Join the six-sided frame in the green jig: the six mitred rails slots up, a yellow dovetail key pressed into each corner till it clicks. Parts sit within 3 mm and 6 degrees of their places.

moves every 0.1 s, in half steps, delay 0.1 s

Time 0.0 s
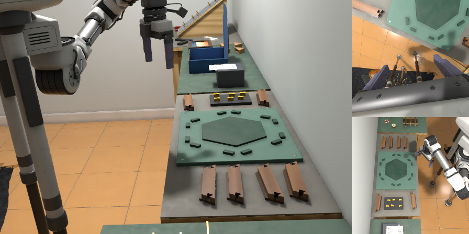C522 R482572530499600500556500417110e435536604

hold
R503504508500496500500
R508510525500490500460
R517520550500480500460
R525530573500470500460
R533538594500462500468
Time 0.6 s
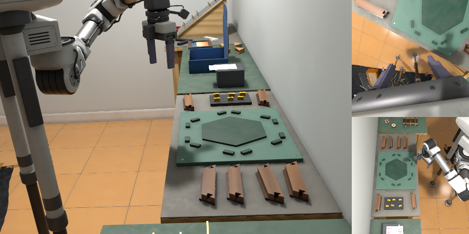C522 R485576540499600500566500425067e430540607

R538544608500456500500
R539550614500452500500
R539556614500452498500e454524516
R537562610502452498500e462526514
R536566606502452500500e477528512
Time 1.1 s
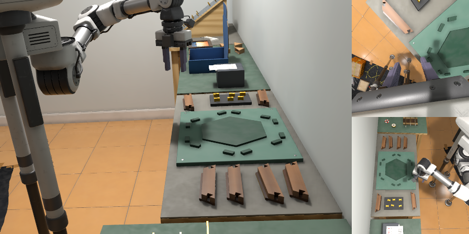C522 R495589568499600499591500458050e418548613

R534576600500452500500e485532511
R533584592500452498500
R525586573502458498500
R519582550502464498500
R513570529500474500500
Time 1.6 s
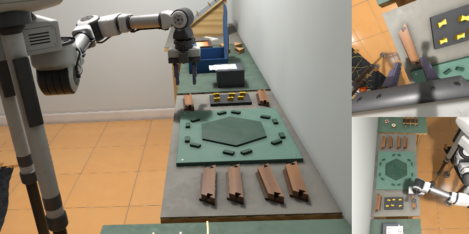C522 R502610589499600500600501496050e416557615

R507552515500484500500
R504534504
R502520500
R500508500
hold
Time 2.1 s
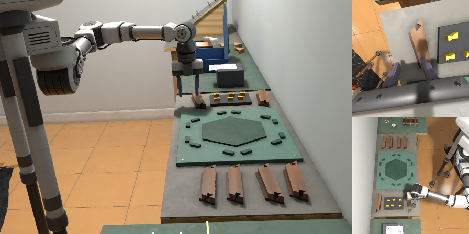C522 R503619591499600500600501503050e416560616

R500500500
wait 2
R506498505500498500500
R517492512500496500490
R534494523500490500500
R549500533500486500500
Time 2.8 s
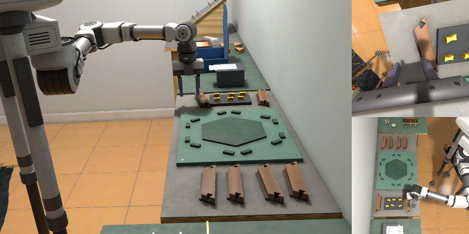C522 R505618593499600500600501505050e419560616

R549508533500484500500
R540512526500488500500
R523512516500492498500
R511510507
hold
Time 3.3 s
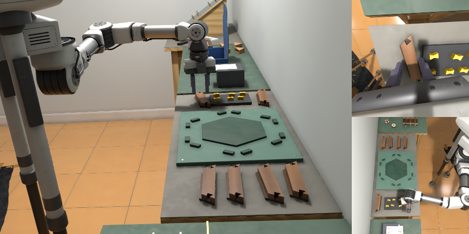C522 R514620599500600499599501516040e425562615

hold
R500500500
R500504502
R500508502
R498512500
R498512500
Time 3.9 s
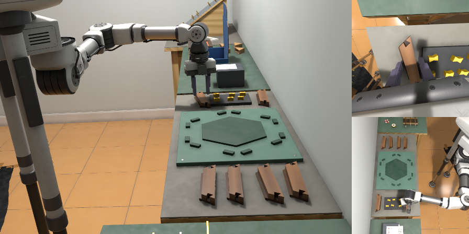C522 R515622599500600500599500516040e425562615

R500512500
R500512500
R500512500
R500510500
R500506500
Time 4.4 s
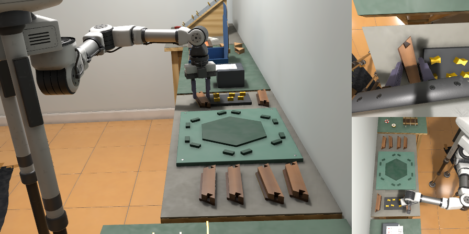C522 R515625599500600500599500516040e425564615

hold
R500500500500500500478
hold
hold
hold
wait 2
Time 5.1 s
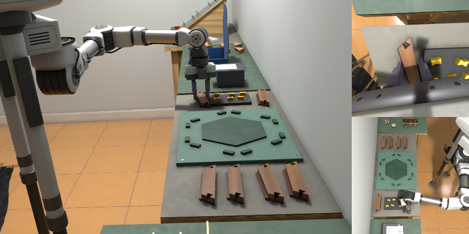C522 R515625599500600500599500516029e425564615

hold
hold
R500482500
R500464496500498500500
R510446481500488500500
R524442458500474500500
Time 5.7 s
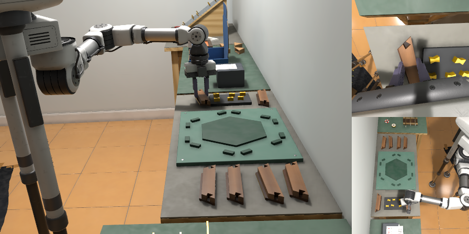C522 R515621599500600500599500517029e426561614

R545456428500462502500
R562478400500452502500
R572494384500450500500
R572500382500448500500
R569502386500448500500
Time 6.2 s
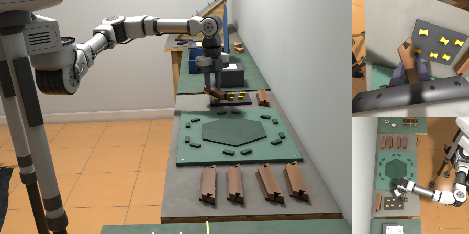C522 R529613576499600500585501552029e447555606

R567504390500450500500
R560504401500456498500
R550504417500464498500
R538504437500472500500
R526506456500480500500
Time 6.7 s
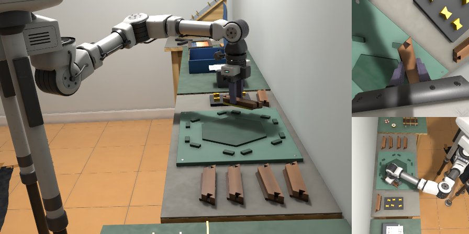C522 R544614551499600500559500581029e466554592

R516506475
R507506489500496498500
hold
hold
hold
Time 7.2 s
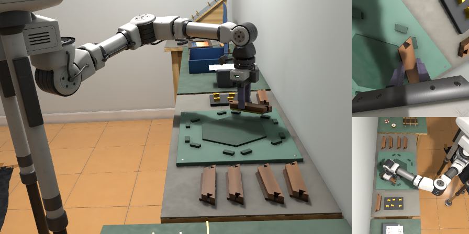C522 R547616546500600501553500585029e468554590

R500508500498500502500
R500518498
R500528498
R500530498
R500526500
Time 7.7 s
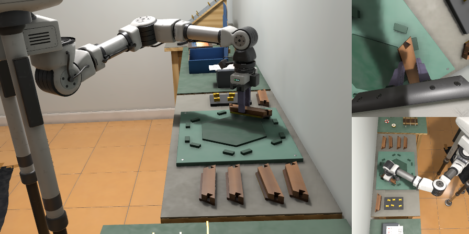C522 R547620546499600500553501585029e469557590

R500518500
R500512502
hold
hold
R500500500
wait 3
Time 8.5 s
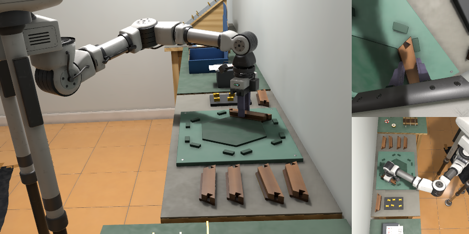C522 R547622546499600500553501585029e469558590

R500500500500500500510
hold
hold
hold
R500494502
R502480502
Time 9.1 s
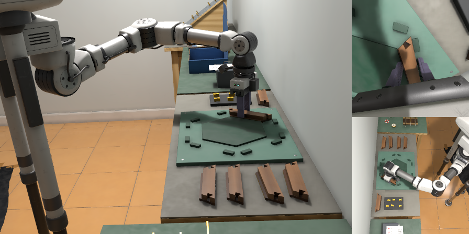C522 R547622546499600500553501585039e469557591

R503466510500506500511
R506464523500518498500
R510470545500534496500
R521482572501550494500
R531490591501560494500
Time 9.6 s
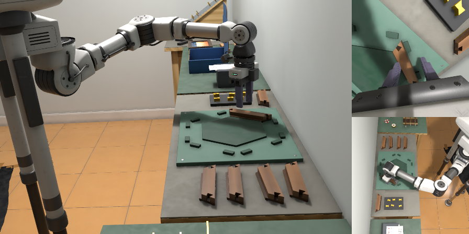C522 R549615555501600500571499571050e466555592

R541500598501564494500
R549502599501568492500
R559504600503568492500
R561506596505564492500
R560514584505558492500
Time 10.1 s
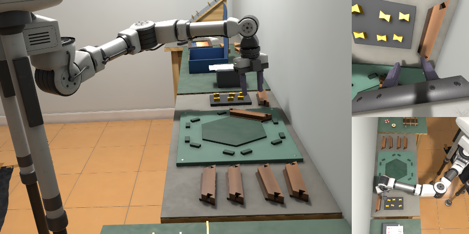C522 R562615581506600499598494521050e469561591

R554520568505550492500
R542526546505538494500
R528526527502526496500
R513520511502514498500
R506510505
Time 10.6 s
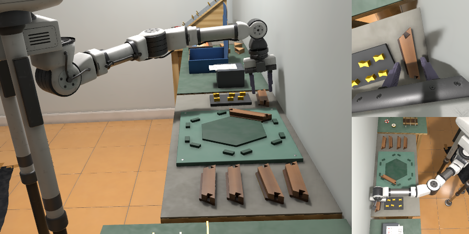C522 R571620592509600498599491490050e476566585

hold
hold
hold
R498500500
R494500499
R490502501
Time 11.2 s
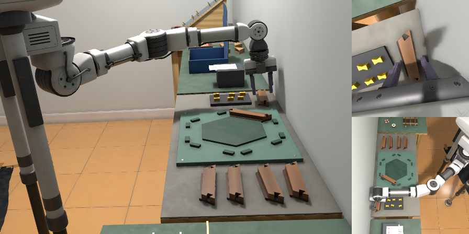C522 R571621592510600499599490490050e475566585

R488502501
R488502501
R488500499
R488500501
R496502500
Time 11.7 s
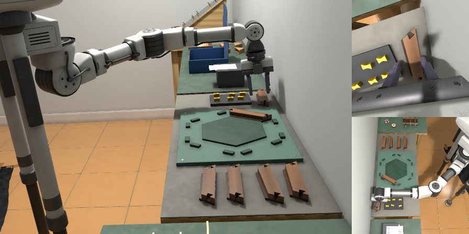C522 R568621592510600499599490490050e472566589

R506504499
R512506499
R512504499
R512504499500500498500
R510504499
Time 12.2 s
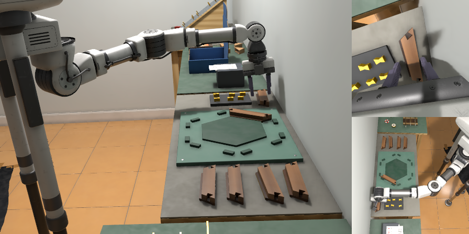C522 R570622592510599499599490490050e474567587

R510506499
R506508499
R504510500
R500510500
R500510500
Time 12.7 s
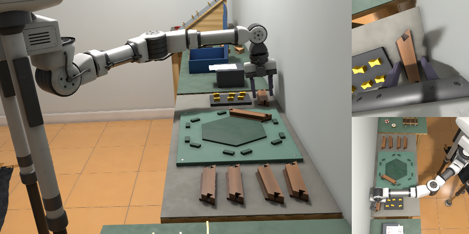C522 R572624592510599499599490490050e475568586

R500508500
hold
hold
R500498500500500500468
hold
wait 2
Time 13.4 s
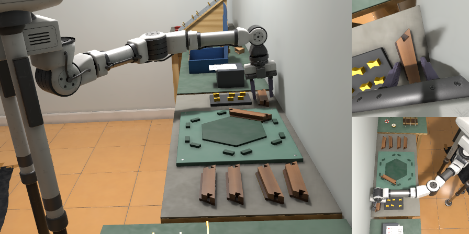C522 R572625592510599499599489490044e475568586

hold
hold
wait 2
R500484500
R498466496
R488446475500500502500
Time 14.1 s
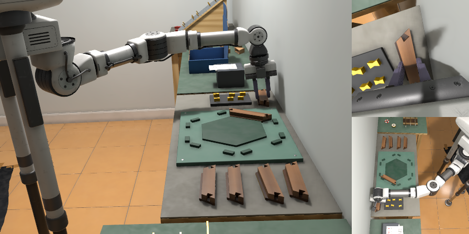C522 R572623592510599499599490490030e475567586

R477440450
R468454414502498504500
R465476388502496504500
R468494372499496506500
R474500371499496506500
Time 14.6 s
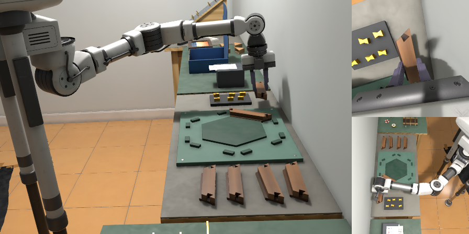C522 R565613572508600500599492492030e471560588

R483502370499496506500
R489502368
R499502371500498504500
R504502376500498504500
R509504390500496504500
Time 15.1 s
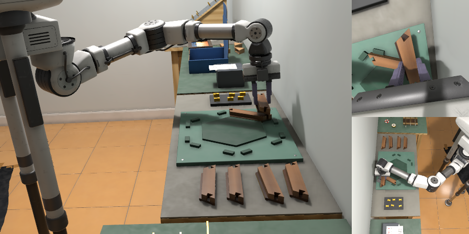C522 R562613539504600500600496494030e480558577

R509504408500498504500
R509506433
R507506452500498502500
R503506474
R501504488
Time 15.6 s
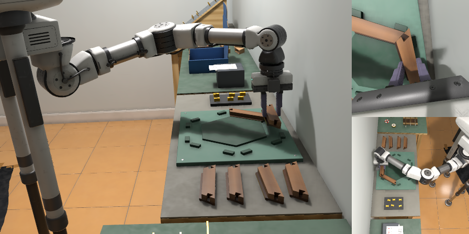C522 R564615520501600500600499497030e486559567

R500504496
hold
hold
hold
R500506500499502492500
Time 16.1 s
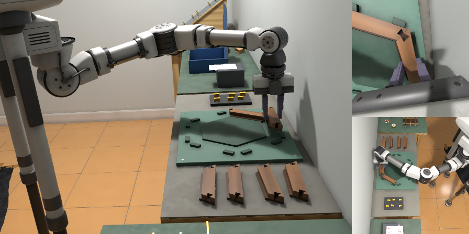C522 R564616519501600500600499497030e487559567

R498514500497502486500
R496524500497500488500
R498528500
R498530500
R498522500
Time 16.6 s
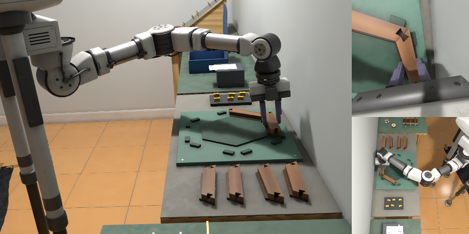C522 R563621518509600499600491496030e484561571

R500512500
hold
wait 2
R504506500
R506508501
R506510501
